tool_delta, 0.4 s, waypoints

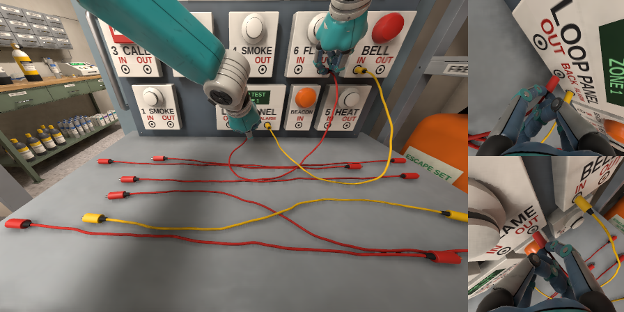R 234 20 442, 29 74 61, 18 58 -79, 0, tips 0 23 79, 8 0 124, 0 -6 96, -8 0 124. L 45 181 444, 26 70 66, -22 -63 75, 0, tips 0 -24 79, 8 0 124, 0 5 96, -8 0 124. Base. Head 0 32. Camera 245, 0 53 85, 100 0 0

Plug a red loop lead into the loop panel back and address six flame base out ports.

R500495503500500500500t500500504i492500496m500495490r508500496 L500505504499500500500t500501504i490500494m500506490r511500494 B500500500
